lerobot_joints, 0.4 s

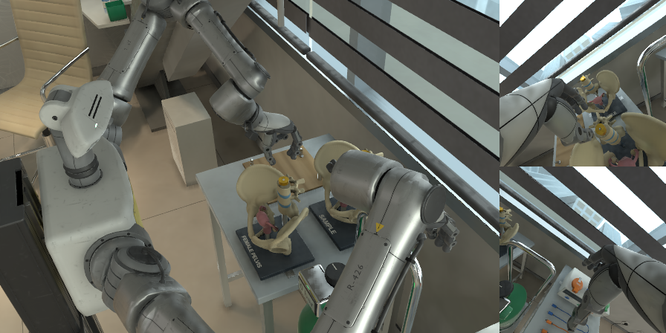R joints 60 92 -18 98 -90 93 -156, 530 -418 464, 0 0 -100, 100 0 0, 104, tips 9 -10 133, 25 112 135, 7 113 135, -11 113 131. L joints 131 52 -107 119 -98 65 -80, 519 60 322, 6 0 -100, -99 -9 -6, 38, tips 14 -24 134, 26 -78 135, 7 -77 135, -11 -43 71. Torso joints 670. Base. Camera 120 -849 1117, 25 73 -64, 93 -37 -7
{"right_j1.pos": 59.9, "right_j2.pos": 92.0, "right_j3.pos": -17.6, "right_j4.pos": 97.5, "right_j5.pos": -90.1, "right_j6.pos": 93.3, "right_j7.pos": -156.4, "right_grip.pos": 100, "right_thumb_x.pos": 8.8, "right_thumb_y.pos": -10.0, "right_thumb_z.pos": 133.1, "right_index_x.pos": 24.9, "right_index_y.pos": 112.2, "right_index_z.pos": 134.9, "right_middle_x.pos": 6.5, "right_middle_y.pos": 112.7, "right_middle_z.pos": 135.3, "right_ring_x.pos": -11.4, "right_ring_y.pos": 113.1, "right_ring_z.pos": 131.3, "left_j1.pos": 130.9, "left_j2.pos": 52.3, "left_j3.pos": -106.8, "left_j4.pos": 119.1, "left_j5.pos": -97.5, "left_j6.pos": 65.4, "left_j7.pos": -80.2, "left_grip.pos": 36, "left_thumb_x.pos": 14.1, "left_thumb_y.pos": -23.6, "left_thumb_z.pos": 134.4, "left_index_x.pos": 26.1, "left_index_y.pos": -77.8, "left_index_z.pos": 134.9, "left_middle_x.pos": 7.1, "left_middle_y.pos": -77.3, "left_middle_z.pos": 135.4, "left_ring_x.pos": -10.8, "left_ring_y.pos": -43.2, "left_ring_z.pos": 71.3, "t1.pos": 670.5, "forward.pos": 0.0, "left.pos": 0.0, "turn_left.pos": 0.0}

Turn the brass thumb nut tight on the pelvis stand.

{"right_j1.pos": 60.0, "right_j2.pos": 91.8, "right_j3.pos": -17.7, "right_j4.pos": 97.4, "right_j5.pos": -90.2, "right_j6.pos": 93.3, "right_j7.pos": -156.4, "right_grip.pos": 100, "right_thumb_x.pos": 8.8, "right_thumb_y.pos": -9.9, "right_thumb_z.pos": 133.1, "right_index_x.pos": 24.9, "right_index_y.pos": 112.2, "right_index_z.pos": 134.9, "right_middle_x.pos": 6.5, "right_middle_y.pos": 112.7, "right_middle_z.pos": 135.4, "right_ring_x.pos": -11.4, "right_ring_y.pos": 113.0, "right_ring_z.pos": 131.4, "left_j1.pos": 132.9, "left_j2.pos": 54.1, "left_j3.pos": -105.7, "left_j4.pos": 117.1, "left_j5.pos": -93.4, "left_j6.pos": 66.4, "left_j7.pos": -85.0, "left_grip.pos": 36, "left_thumb_x.pos": 14.1, "left_thumb_y.pos": -23.7, "left_thumb_z.pos": 134.4, "left_index_x.pos": 26.0, "left_index_y.pos": -77.8, "left_index_z.pos": 134.9, "left_middle_x.pos": 7.1, "left_middle_y.pos": -77.3, "left_middle_z.pos": 135.5, "left_ring_x.pos": -10.8, "left_ring_y.pos": -43.1, "left_ring_z.pos": 70.7, "t1.pos": 670.3, "forward.pos": 0.0, "left.pos": -0.1, "turn_left.pos": 0.0}
